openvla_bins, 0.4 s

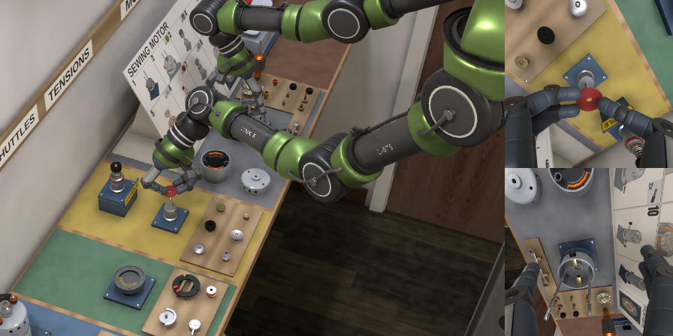R -45 -165 2038, -7 71 70, -92 -32 24, 126, tips 0 -75 146, 12 74 147, -12 74 147. L -181 52 1853, -13 73 67, -89 22 -40, 18, tips 0 18 130, 12 -17 130, -12 -17 130. Camera 1441, 7 -71 -70

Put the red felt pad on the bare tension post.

128 128 128 128 128 128 255 128 128 128 128 128 128 128 128 128 128 133 133 121 119 139 7 128 128 128 128 128 128 128 128 128
